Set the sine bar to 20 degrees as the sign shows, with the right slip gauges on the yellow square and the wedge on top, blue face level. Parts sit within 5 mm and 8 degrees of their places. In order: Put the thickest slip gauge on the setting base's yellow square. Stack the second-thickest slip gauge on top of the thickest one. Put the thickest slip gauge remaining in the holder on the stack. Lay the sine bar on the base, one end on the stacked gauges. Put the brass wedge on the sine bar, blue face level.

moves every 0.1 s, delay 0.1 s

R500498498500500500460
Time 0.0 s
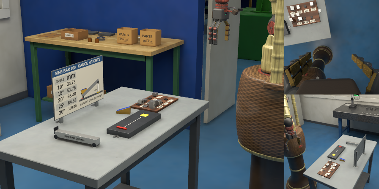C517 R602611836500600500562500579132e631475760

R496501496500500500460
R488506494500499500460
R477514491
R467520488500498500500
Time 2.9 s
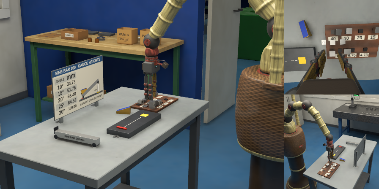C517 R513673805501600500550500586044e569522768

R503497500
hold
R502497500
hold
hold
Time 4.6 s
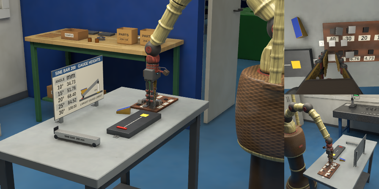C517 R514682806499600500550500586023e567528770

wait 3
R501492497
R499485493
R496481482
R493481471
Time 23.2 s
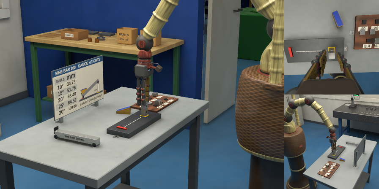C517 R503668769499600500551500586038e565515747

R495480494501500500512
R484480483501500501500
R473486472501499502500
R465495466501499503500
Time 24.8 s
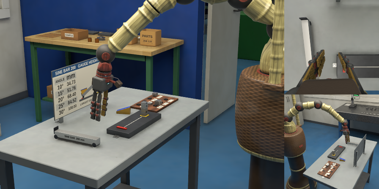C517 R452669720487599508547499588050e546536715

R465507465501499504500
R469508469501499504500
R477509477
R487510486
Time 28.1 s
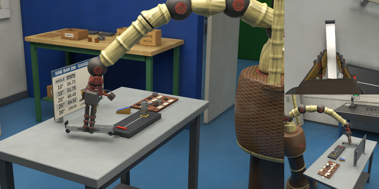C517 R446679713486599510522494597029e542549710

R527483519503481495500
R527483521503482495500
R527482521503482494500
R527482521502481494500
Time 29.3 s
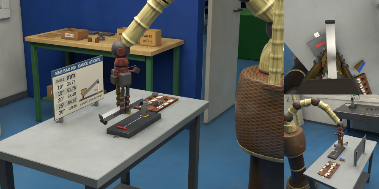C517 R479667739500599511439491579029e553523724

R530491521500481494500
R527494520500482494500
R520501514500484495500
R511505507500487496500
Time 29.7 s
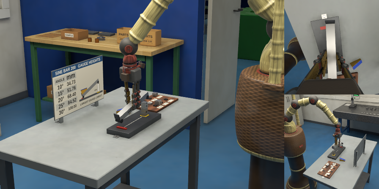C517 R490666748505599511419497559029e557518729

R505503502500492497500
Re491506502
hold
hold
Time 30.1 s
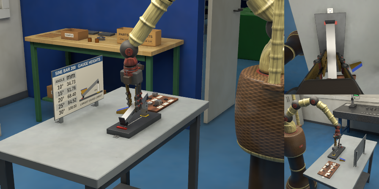C517 R491669749507599512414500550029e556520730

R502498499500501501500
R500502499
R501503498500500501500
R501500499
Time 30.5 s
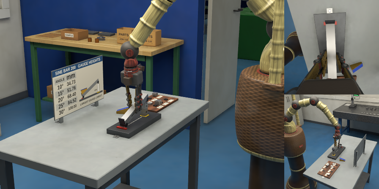C517 R492671749507599512414500551029e555520730

hold
hold
R502499500500500500514
hold
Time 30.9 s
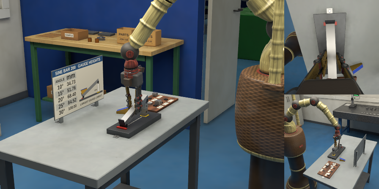C517 R491671749506599512414499551029e555521730

hold
hold
R502500500
hold
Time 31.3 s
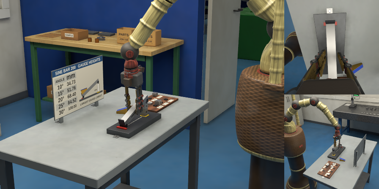C517 R491671748506599512414499551044e555522730

R502498500
R501490499
R501480498500501501500
R499467497500506501500
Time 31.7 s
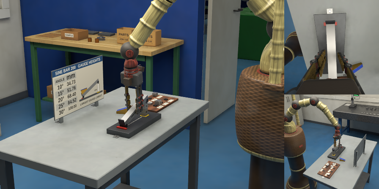C517 R491670748506599512414499551044e555521730

R500459496499511502500
R498454497499516503500
R497455502499519503500
R494467516499520502500
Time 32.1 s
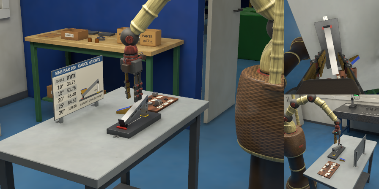C517 R490653747504599510424497565044e561511729

R491483529498520502500
R491504537498520502500
R491517539499520502500
R494524538499520502500
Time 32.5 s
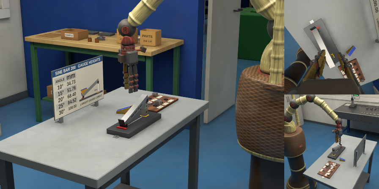C517 R486649759504600506447496585044e562509735

R494523537499520503500
R495523537499520503500
R495523537499520503500
R494524537499520502500
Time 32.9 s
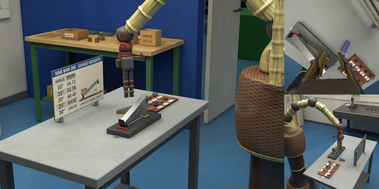C517 R483660775503600504474497596044e558520745

R493524537499520502500
R493524535499520502500
R495524531499519502500
R497520520500517502500
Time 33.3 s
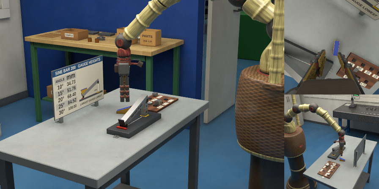C517 R479671790501600501503499600044e554533756

R500515510500514502500
R501506502500508502500
R502501500500503501500
hold
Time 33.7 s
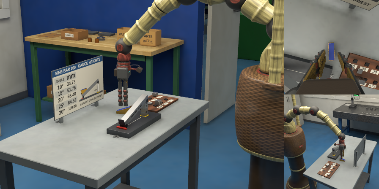C517 R478677794500600500520500598044e553540760

hold
hold
hold
R501504500
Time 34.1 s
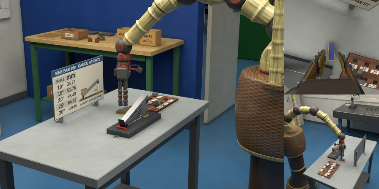C517 R478677794500600500520500598044e553540760

R501511500
R502519499
R502521500500499500476
R502518500
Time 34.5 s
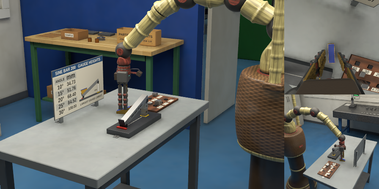C517 R478683794500600500520500598044e552544760

R502512500
R502505500
hold
R501498500
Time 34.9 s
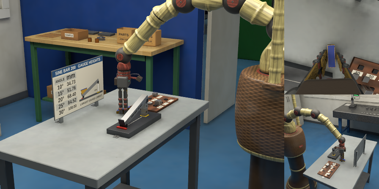C517 R478688794500600500519500598029e551549761

R501498500500500500491
hold
hold
hold
R501489500
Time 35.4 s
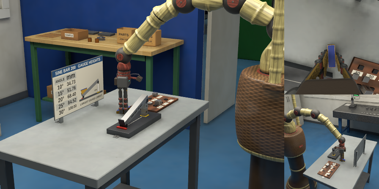C517 R478688794500600500519500598024e551549761

R501480500500501500500
R501471499501506500500
R503468496502511499500
R502468492503516499500
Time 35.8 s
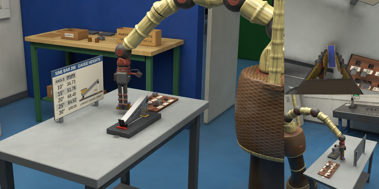C517 R478681794500600501525499597024e552544760

R501470489503518499500
R502474485503519499500
R502476482503519499500
R502478479503520499500
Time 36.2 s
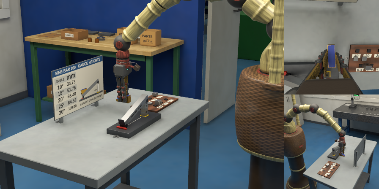C517 R478670788502600505549494587024e553535755

R502480477503520499500
R503484475504519500500
R503486474504519500500
R503488473504519500500
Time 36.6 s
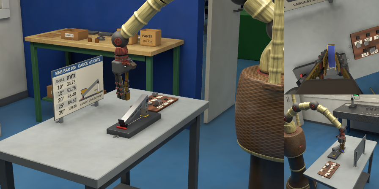C517 R479664778505599510571489569024e554528748

R501488474504519501500
R502491473504519501500
R503492472504520501500
R503493472504520501500
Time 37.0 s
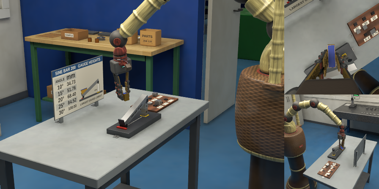C517 R479661767508599514588487546024e554524739

R502493472504519501500
R502494472504519501500
R503496472505519502500
R502496472505519502500
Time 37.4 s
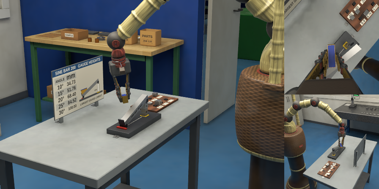C517 R479659755511598518597486518024e553523732

R503497472505519502500
R503498472505519503500
R503499472505519503500
R502501472505518503500
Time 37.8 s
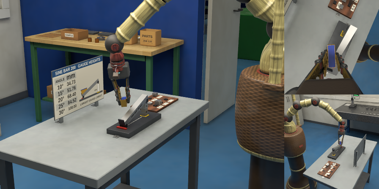C517 R480659743513597523599489490024e552523723

R502504473506518503500
R502510476506519503500
R502513480505519503500
R502515488505516503500
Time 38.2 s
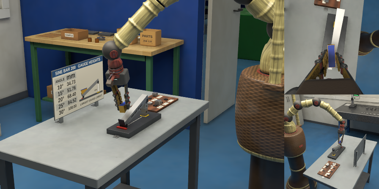C517 R480663732516595527593495463024e550527716

R502514495504513504500
R502508500502508503500
Re492508499
hold
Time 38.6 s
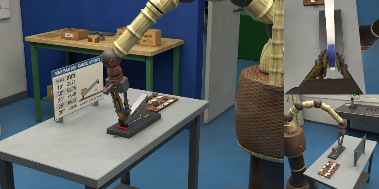C517 R480669730517594529586501448024e548533713

hold
R503502499501499499500
R503506499
R503507500
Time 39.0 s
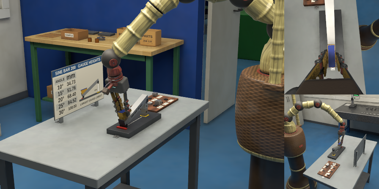C517 R481670730517594529586500449024e548533713

R502502501500500500500
R502499501
hold
hold
R502499501500500500520
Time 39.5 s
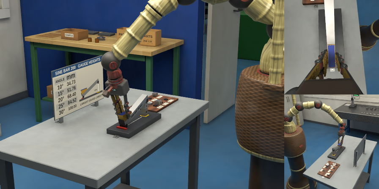C517 R481672730518594530586500449024e547535713

hold
hold
hold
hold
hold
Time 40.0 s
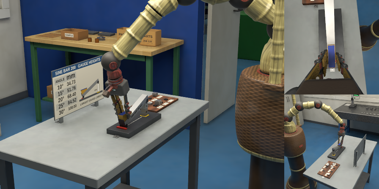C517 R481672731518594530586500449029e547535713

hold
hold
R501494499
R500487497
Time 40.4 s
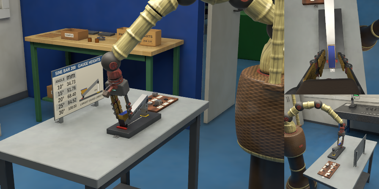C517 R481672731518594530586500449045e547535713

R499478494
R498468491
R502461490500500500530
R509456491
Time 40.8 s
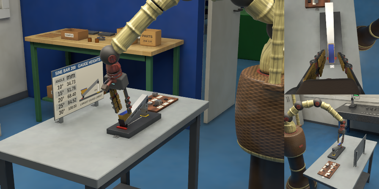C517 R480662728517594530586500449045e549530712

R517457493
R519460496
R517469497
R512479498
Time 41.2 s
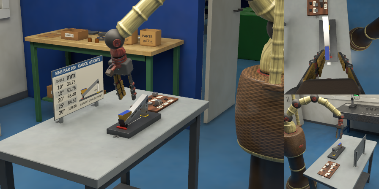C517 R486646725517594530586501449051e556516710

R507488499
hold
hold
hold
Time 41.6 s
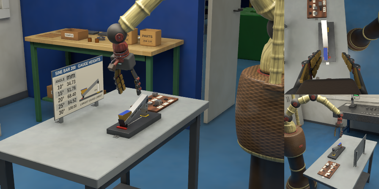C517 R488642724518594530586500449075e559512710

hold
hold
hold
R503498501
hold
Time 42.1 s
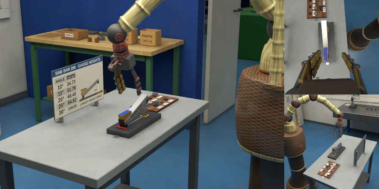C517 R488642725518594530586500449075e559512710

hold
hold
hold
hold
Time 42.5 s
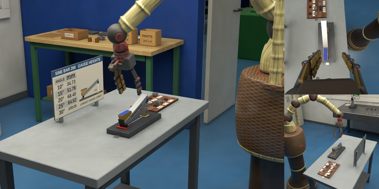C517 R488642725518594530586500449075e559512710

hold
hold
hold
hold
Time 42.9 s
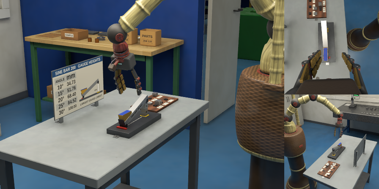C517 R488642725518594530586500449075e559512710

done
